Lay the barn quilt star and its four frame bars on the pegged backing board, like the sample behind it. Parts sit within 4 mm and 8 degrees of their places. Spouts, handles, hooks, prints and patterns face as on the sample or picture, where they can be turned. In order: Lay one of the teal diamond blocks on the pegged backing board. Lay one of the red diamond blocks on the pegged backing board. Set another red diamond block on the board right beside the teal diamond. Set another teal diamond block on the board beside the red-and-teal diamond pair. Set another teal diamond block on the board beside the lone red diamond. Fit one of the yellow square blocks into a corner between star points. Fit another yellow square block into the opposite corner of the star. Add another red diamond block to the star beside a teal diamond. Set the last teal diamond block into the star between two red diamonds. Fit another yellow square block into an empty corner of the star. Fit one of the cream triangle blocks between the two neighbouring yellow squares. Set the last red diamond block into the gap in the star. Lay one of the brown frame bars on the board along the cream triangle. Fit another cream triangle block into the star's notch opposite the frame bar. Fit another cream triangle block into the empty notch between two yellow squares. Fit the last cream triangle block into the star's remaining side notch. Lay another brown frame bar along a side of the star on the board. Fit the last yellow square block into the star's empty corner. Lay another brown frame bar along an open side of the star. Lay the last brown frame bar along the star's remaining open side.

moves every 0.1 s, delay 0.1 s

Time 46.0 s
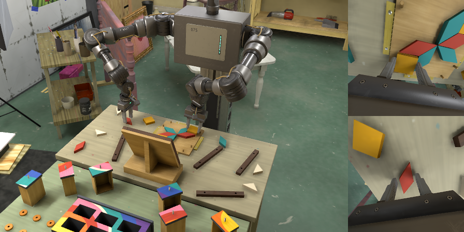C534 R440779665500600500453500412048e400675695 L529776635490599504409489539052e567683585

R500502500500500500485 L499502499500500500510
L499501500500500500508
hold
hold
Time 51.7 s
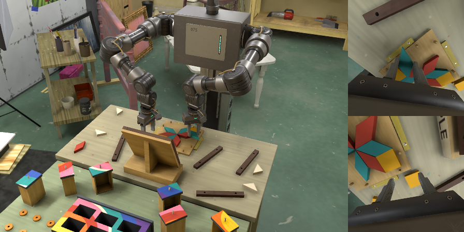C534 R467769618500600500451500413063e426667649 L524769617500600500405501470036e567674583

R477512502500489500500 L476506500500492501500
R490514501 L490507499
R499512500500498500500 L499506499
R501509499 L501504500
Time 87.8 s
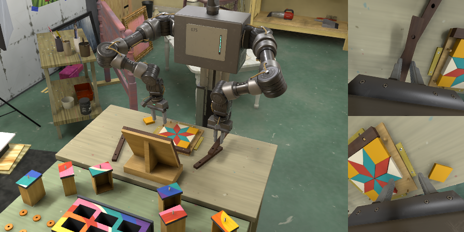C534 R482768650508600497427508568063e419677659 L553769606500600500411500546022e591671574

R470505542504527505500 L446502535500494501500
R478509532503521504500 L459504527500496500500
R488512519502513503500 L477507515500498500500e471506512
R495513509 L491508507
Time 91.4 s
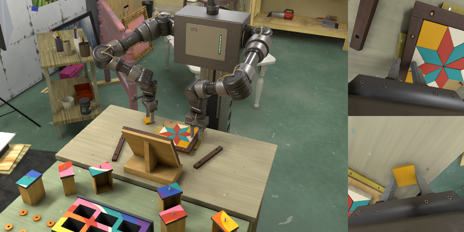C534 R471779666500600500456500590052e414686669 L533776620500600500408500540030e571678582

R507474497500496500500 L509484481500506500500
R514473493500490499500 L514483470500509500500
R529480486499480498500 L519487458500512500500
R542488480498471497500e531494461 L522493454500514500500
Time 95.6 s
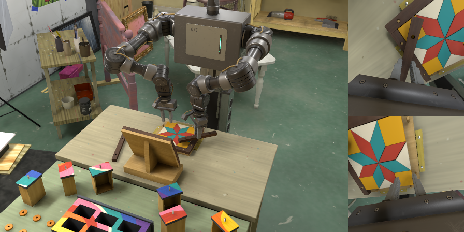C534 R491768643508600497407509535033e429679650 L531769620500600500480500598022e566668582

R435500454501492503500 L464500570500538500500
R433500452501491503500 L465501568501537500500
R435500453500492503500 L471502556500530500500
R435500453500492503500 L478504543501523501500e467512533
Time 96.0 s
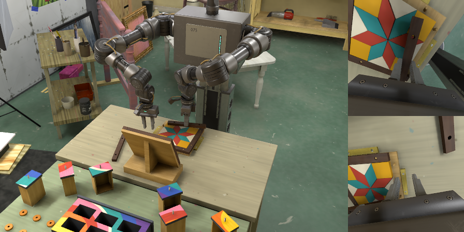C534 R466769626505600499403506525033e418672659 L518769646500600500527500596022e544670599

R435500452500491504500 L488506525500514501500e484516519
R438501453501491504500 L495508510e497518507
R449505461501493503500 L500507501
R462508470500495502500 L501506499
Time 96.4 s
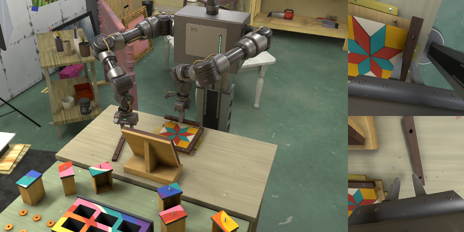C534 R442769609502600500401502515033e419669657 L515772653500600500539500592022e540676604

R478512484
R490514494
R498513499500499501500
R500510500
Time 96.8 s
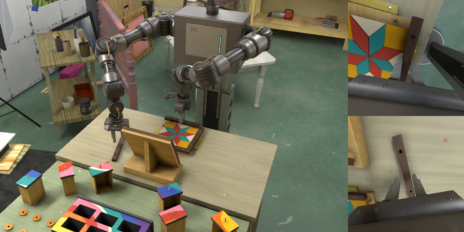C534 R435774606501600500401501512033e421672655 L515772653500600500539500592022e540677604

R501506499
R501502500
hold
hold
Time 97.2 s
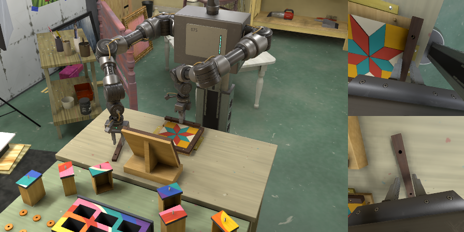C534 R436775606500600501401500512033e422673655 L515772652500600500539500592022e540677604

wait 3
R500500500
hold
hold
R500501500 L500500501
R500502500499501500500 L499501501500501499500
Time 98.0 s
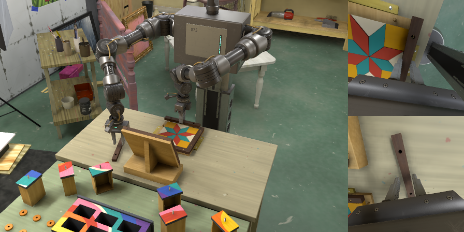C534 R436775606500600501401500512033e422673655 L515772652500600500539500592022e540677604

R500503499 L499502502
R500504500 L499502501
R499506500 L500502501
R500507501 L501502499
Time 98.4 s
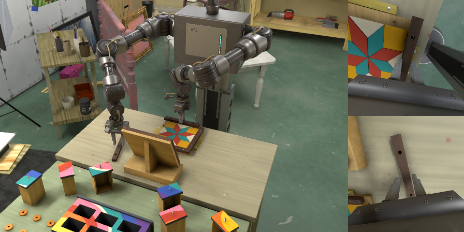C534 R435777605500600500401500513033e422674655 L515773653501600500540500592022e540677605

R500506500 L501503499
R501505500 L501504499
R500505500 L501505499
R500500500 L500500500500500500500
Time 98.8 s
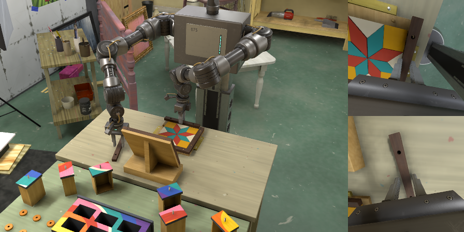C534 R435779606500600500401500512033e422676655 L515774653500600500540500592022e540678604

hold
L500500499
hold
hold
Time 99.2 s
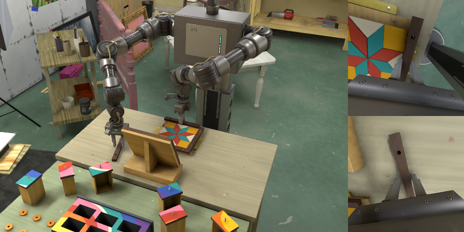C534 R435779605500600500401500513033e422676655 L515774653500600500540500592022e540678604

hold
hold
L501499500
hold
L501500500
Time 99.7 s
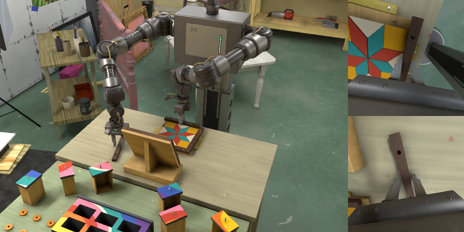C534 R435779605500600500401500513033e422675655 L515774653500600500540500592022e540677604

R501501500 L500502500
L500504500500500499500
R500502500 L500504500
R500502500 L500504500
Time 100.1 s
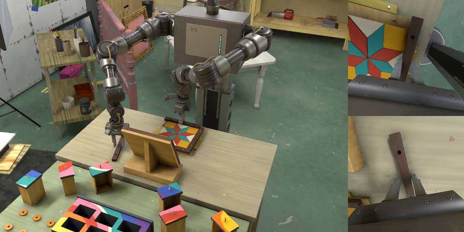C534 R435779605500600500401500513033e422676655 L515774652500600500540500592022e540678604

R500502500 L500503500
L500502500
hold
hold
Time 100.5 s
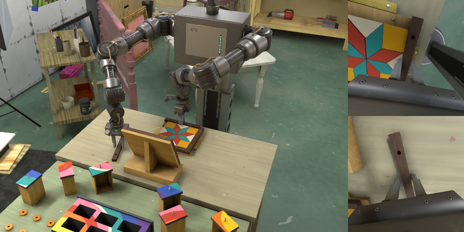C534 R435780605500600500401500513033e423676655 L515776652501600500540499592022e540679605

R500500500500500500482 L500500500500500500510
L500500500500500500508
hold
hold
hold
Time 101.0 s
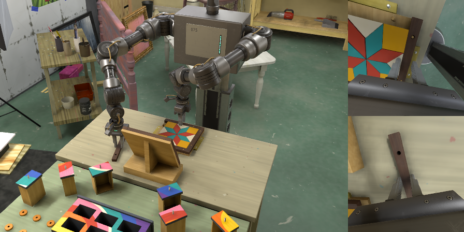C534 R435780605500600500401500513022e423676655 L515776652501600500540499592030e540679605

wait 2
R500493501500500500504 L504492499
R501484501 L508480496500500500540
R506475504500501501500 L522469486500500500540
R515472509500502500500 L538465476500500500540
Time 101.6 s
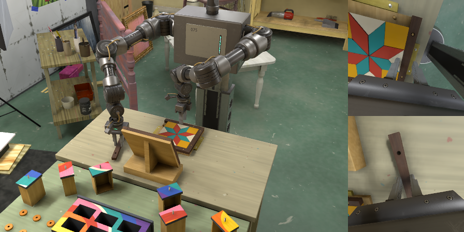C534 R436775606500600500401500513022e421673656 L518769651501600500540499592048e542674601

R531477520500505500500 L553472466500500500540
R547485530501508500500 L561483462500500500540
R559494539501510500500 L565493460500499500533
R564497543501511500500 L565497459
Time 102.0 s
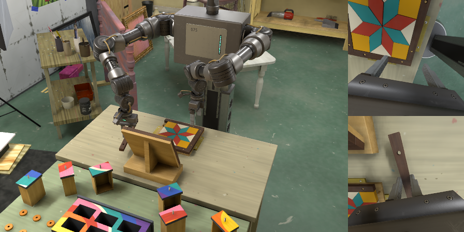C534 R451769615500600500402500522022e419671658 L539761636500600500540500592106e561667586

R567499544501511499500e513509488 L565499459e576494468
R566500544501511499500e521507480 L565500459e584494474
R557502538501509500500e526501475 L565501460e591494480
R545504530501507500500e526502477 L564501461
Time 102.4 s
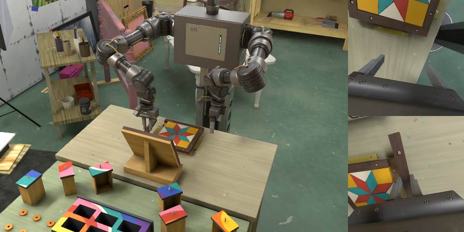C534 R476769631500600500406500535022e426674651 L563761620500600500539500592110e592665573

R528506518501505500500 L554501466
R514508510 L543503473
R503508504 L526504484
R499506501 L512505493
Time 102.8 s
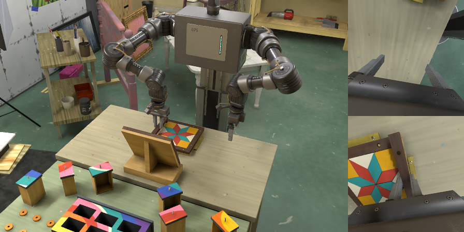C534 R484771635500600501408500539022e431676647 L581762609500600501539500592110e621665572

R499504500 L502504498
L500504499
hold
hold
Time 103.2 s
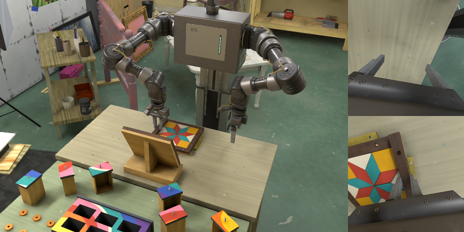C534 R484772635500600501408500539022e431677647 L581764608500600500539500592110e622666573

hold
hold
hold
hold
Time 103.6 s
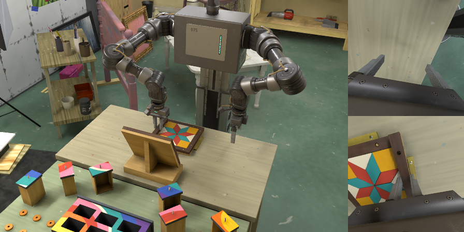C534 R484772635500600501408500539022e431676647 L581764608500600500539500592110e622666573

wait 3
R499500500499500500500
R498501499
R497501498
R498502498
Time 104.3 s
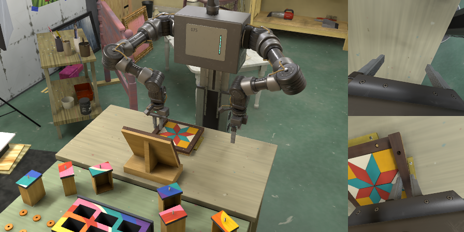C534 R483773635500600500408500539022e430677648 L581764608500600500539500592110e622666573

R499502499
R501503500
R501503501
R501504501
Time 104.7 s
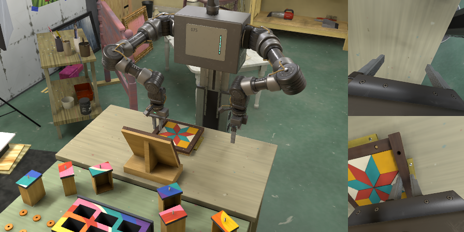C534 R483774635500600500408500539022e430677648 L581764608500600500539500592110e622666573

R501504501
R500505500
R500504500
hold
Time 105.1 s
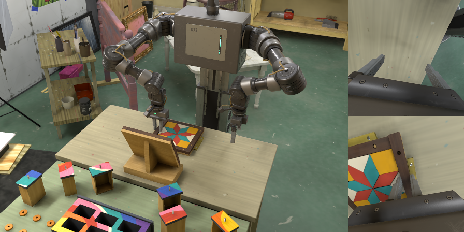C534 R483775635500600500408500539022e431679648 L581764608500600500539500592110e622666573

hold
hold
R500500500500500500510
R500500500500500500508
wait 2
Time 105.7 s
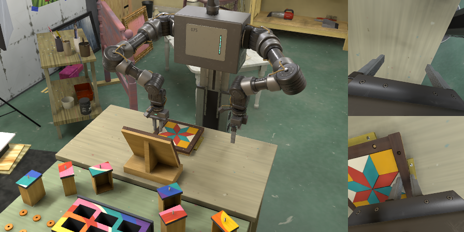C534 R483776635500600500408500539030e431679648 L581764608500600500539500592110e622666573

R499496501
R495485502
R485474506500500500540
R468467512500500500540
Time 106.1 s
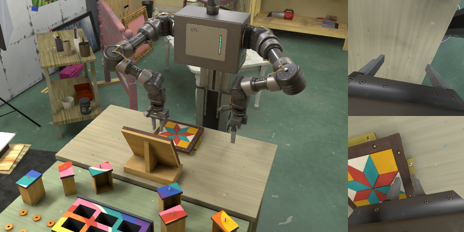C534 R482772635500600500408500539030e428675649 L581764608500600500539500592110e622666573

R451468519500500500540
R439477524500500500540e449473552
R433488527500500500540
R433496527501500500532
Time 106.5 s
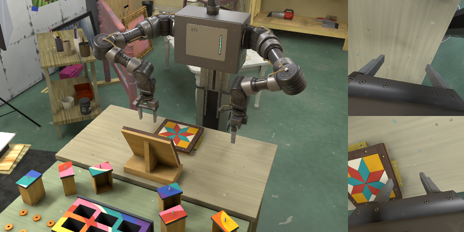C534 R464762643500600500408500539086e411666668 L581764608500600500539500592110e622666573

R437500525
R447502521
R463504515
R479505508
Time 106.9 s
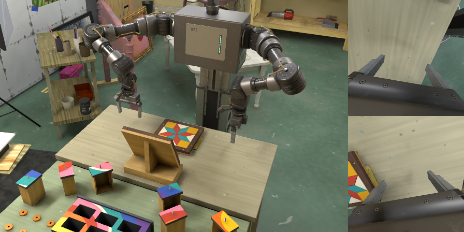C534 R441762653500600500408500539110e400665690 L581764608500600500539500592110e622666573

R492505503
R499504500
R501503500
hold
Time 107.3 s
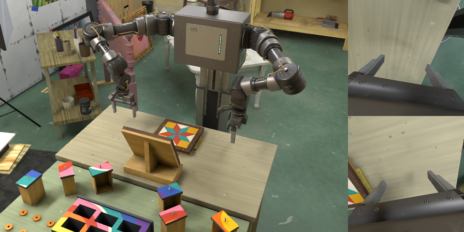C534 R438763654500600500408500539110e400666691 L581764608500600500539500592110e622666573

hold
hold
hold
hold
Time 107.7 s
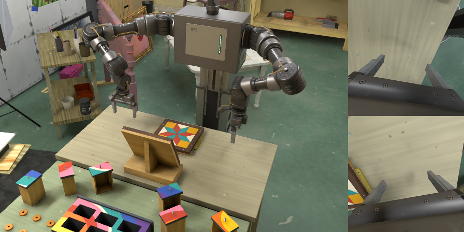C534 R438764654500600500408500539110e400666691 L581764608500600500539500592110e622666573

hold
hold
hold
hold
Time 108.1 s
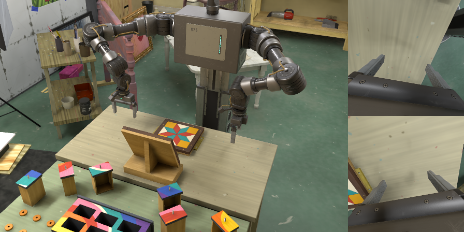C534 R438764654500600500408500539110e400666691 L581764608500600500539500592110e622666573

hold
hold
hold
hold
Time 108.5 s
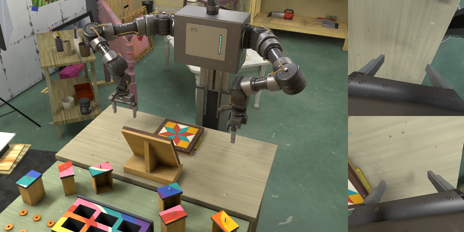C534 R438764654500600500408500539110e400666691 L581764608500600500539500592110e622666573

done
